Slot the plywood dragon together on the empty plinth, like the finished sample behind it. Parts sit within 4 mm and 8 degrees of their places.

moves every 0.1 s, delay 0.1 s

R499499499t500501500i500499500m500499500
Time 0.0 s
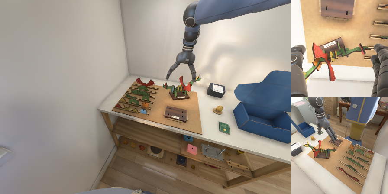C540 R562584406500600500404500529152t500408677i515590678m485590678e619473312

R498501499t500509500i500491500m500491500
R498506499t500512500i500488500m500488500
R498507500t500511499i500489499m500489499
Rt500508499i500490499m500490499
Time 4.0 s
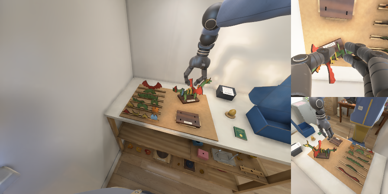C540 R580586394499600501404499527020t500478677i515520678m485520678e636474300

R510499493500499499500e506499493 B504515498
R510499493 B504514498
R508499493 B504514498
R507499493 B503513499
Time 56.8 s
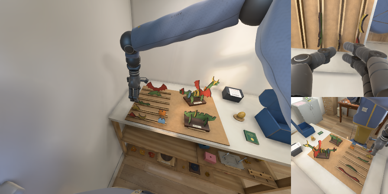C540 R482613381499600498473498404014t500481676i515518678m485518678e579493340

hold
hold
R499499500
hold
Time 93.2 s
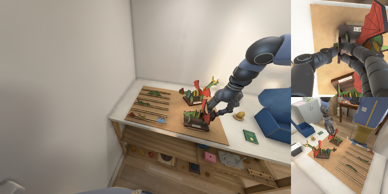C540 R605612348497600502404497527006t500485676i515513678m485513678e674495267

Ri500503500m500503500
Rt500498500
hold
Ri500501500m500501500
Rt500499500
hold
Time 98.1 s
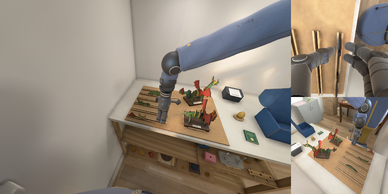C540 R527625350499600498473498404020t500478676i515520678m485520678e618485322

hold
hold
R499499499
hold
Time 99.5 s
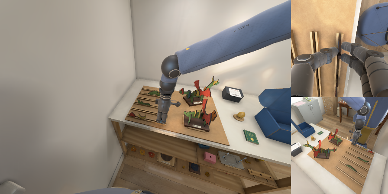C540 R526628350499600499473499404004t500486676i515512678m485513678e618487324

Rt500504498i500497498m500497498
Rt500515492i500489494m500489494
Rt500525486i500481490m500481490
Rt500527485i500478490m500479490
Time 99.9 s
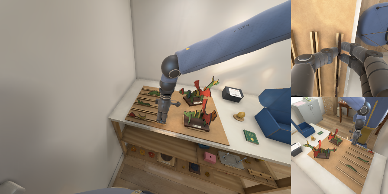C540 R526628350499600499473498404000t500488675i515510677m485511677e618487324

R499494500i500479490
R499485499m500479490
R499475499500503500500
R500468499500508500500
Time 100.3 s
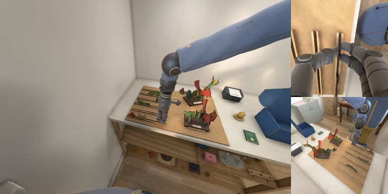C540 R526623350499600499471499404000t500489675i515510677m485511677e619484321

R502467500500512499500e507483484
R504469501500516499500e508484484
R507472501500518500500e510488484
R510473502500519500500
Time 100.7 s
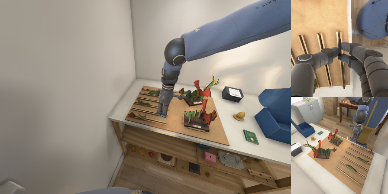C540 R529610351499600499452499413000t500489675i515510677m485511677e622477314

R512474502500519500500
R513476502500519499500
R515477503500519499500
R517479503500519499500
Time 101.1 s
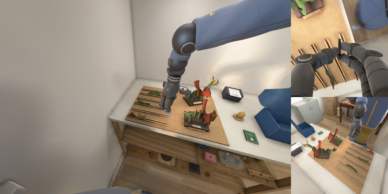C540 R535600352499600500429499429000t500489675i515510677m485511677e628474308

R519480503500519500500e516495482
R520482503500519500500
R521483503500519499500
R522485504500519499500
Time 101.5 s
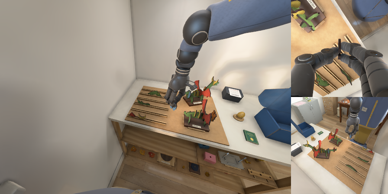C540 R544593354499600500413499451000t500489675i515510677m485511677e634472300

R523487505500518499500
R525490505500518499500e516502485
R525493505500519499500e516503486
R526497504500519500500e516506488
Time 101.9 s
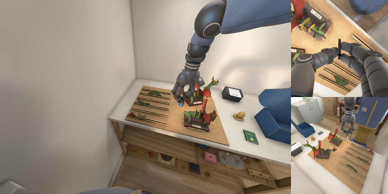C540 R554589356499600501403499477000t500489675i515510677m485511677e641473294

R525502504500519500500
R524507504500519499500
R520513504500519499500
R515518503500518499500
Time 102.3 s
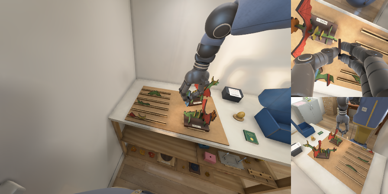C540 R565592358499600500400499504000t500489675i515510677m485511677e647477291

R510521502500517499500
R505521501500515499500e506514506
R502518500500511500500e504511505
R500515499500506500500
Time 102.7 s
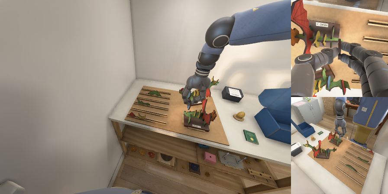C540 R568600359500600500403500524000t500489675i515510677m485511677e649481293

R499511499500503500500
hold
hold
hold
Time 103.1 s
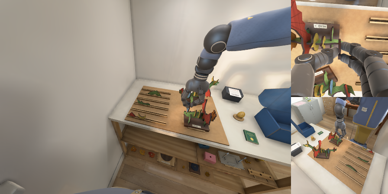C540 R568604359499600500404499528000t500489675i515510677m485511677e650484295

hold
R499500499
R499503499501502500500
R499504499501502501500
R499504499
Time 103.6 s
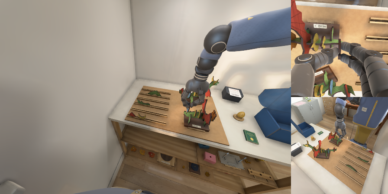C540 R568605359499600501404499529000t500489675i515510677m485511677e651485295

R499505499
R498505499
R498505500
R499504500
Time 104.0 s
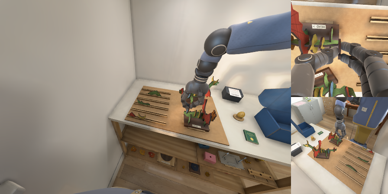C540 R568607359498600501404498529000t500489675i515510677m485511677e652487296

R499504499
R499504499500501500500
R499504499
R499504500
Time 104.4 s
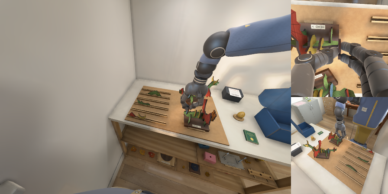C540 R568610359498600501405498530000t500489675i515510677m485511677e652489296

R499505499
R498505499
R498504499
R499504500
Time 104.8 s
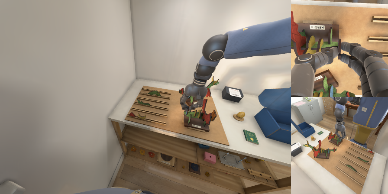C540 R568612359498600501405498530000t500489675i515510677m485511677e652490297

R499504499
R499502499
hold
hold
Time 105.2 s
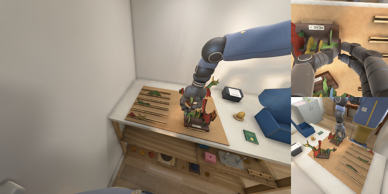C540 R568614359498600501405498530000t500489675i515510677m485511677e652491298

Rt500525486m500480491
Rt500512494i500490496m500490496
Rt500499500i500500501m500500501
Rt500498500i500502500m500502500
Rt500498500i500503500m500503500
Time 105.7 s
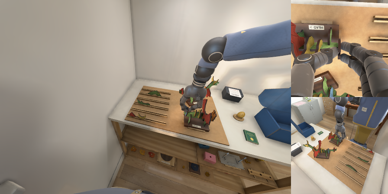C540 R568614359498600501405498530002t500486676i515511678m485512678e652491298

Rt500498499i500503499m500503499
Rt500498500
Ri500503500
Rt500498501i500503501m500502501
Rt500498501i500503501m500502501
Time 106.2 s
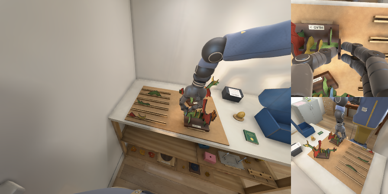C540 R568614359498600501405498530010t500483676i515516678m485516677e652491298

Rt500498501m500502501
hold
Rt500499500i500501500
Rt500499500m500501500
R499493500e499496498
R499484500e499491494
R498472500501496499500e499485489
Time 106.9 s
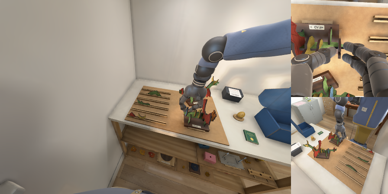C540 R568611359498600501405498530014t500481676i515517678m485517678e652489297

R498463499503491499500e499481484
R496457502506486499500e499478480
R494457505507484499500e498479481
R491461511507483499500e496482486
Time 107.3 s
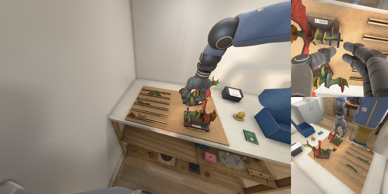C540 R567595360499600508401498513014t500481676i515518678m485517678e651479289

R488464516507483499500
R484470522507482499500
R480476525507482500500
R478483529508483501500
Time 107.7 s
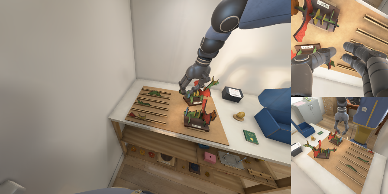C540 R561583369497598517401499487014t500481676i515518678m485517678e647474288

R477490531508483502500e494502509
R477497532508483502500
R476502532508482502500
R476506532508482503500
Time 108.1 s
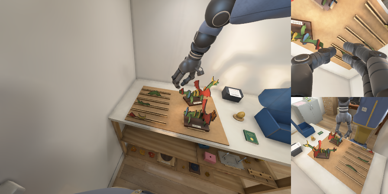C540 R552580383489596525407499463014t500481676i515518678m485517678e644475293

R476510531507482504500e501518517
R477513531507483504500e502520517
R478515530507483505500e503523517
R478517530507483505500
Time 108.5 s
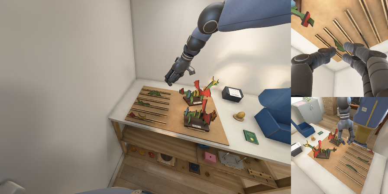C540 R542585396477593529420499440014t500481676i515518678m485518678e643482301

R479518530507482506500
R479520528506482506500
R480522528506483506500
R480524527506483506500
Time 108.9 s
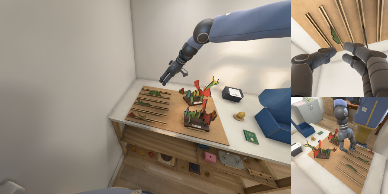C540 R533593408463588529437499422014t500481676i515518678m485518678e643493309

R481526526505483507500e499532521
R482527525504483507500
R483529523504483507500
R486530519504484507500
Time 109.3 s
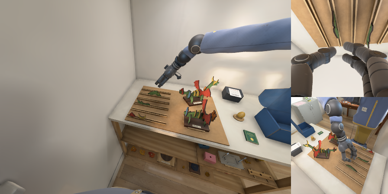C540 R526605419449583523459500409014t500481676i515518678m485518678e640505318

R490530515503487506500
R493526509502491505500
R496520504
R498511500e499509504
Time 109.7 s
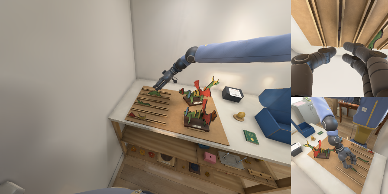C540 R522615423441579517472500404014t500481676i515518678m485518678e639515323

R499504499500500500500
hold
hold
hold
hold
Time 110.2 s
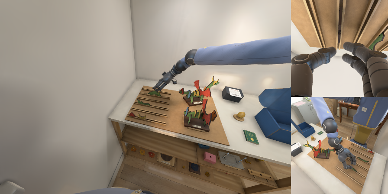C540 R523617423441579517472500404014t500481676i515518678m485518678e639515324

R499504500t500497500i500503500m500503500
R500510500
R501518500
R501521500501500501500
R500521499
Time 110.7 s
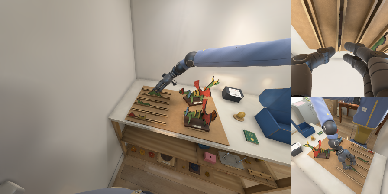C540 R523622424441579517472500404019t500478676i515520678m485520678e640520325

R500518499
R499512499
R498509499
hold
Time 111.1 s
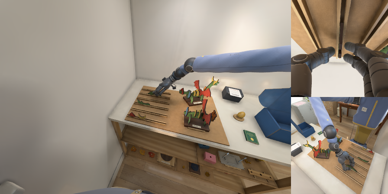C540 R523629424440578517472500404020t500478676i515520678m485520678e640524326

R499501499
hold
hold
Rt500504500i500496500m500496500
Rt500505500i500495500
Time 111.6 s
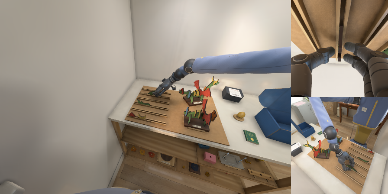C540 R523630424440578517472500404020t500478676i515520678m485520678e640524326

Rt500505500i500495500m500496500
Rt500505500i500495500m500495500
Rt500505500i500495500
Rt500505500i500495500m500495500
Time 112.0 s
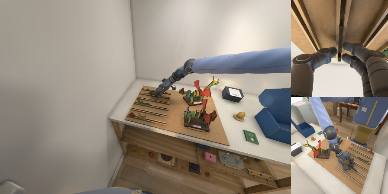C540 R523630424440578517472500404007t500485676i515514678m485515678e640524326

Rt500505500i500495500m500495500
Rt500501500i500499500m500499500
Rt500511494i500491495m500492496
Rt500522488i500483491m500484492
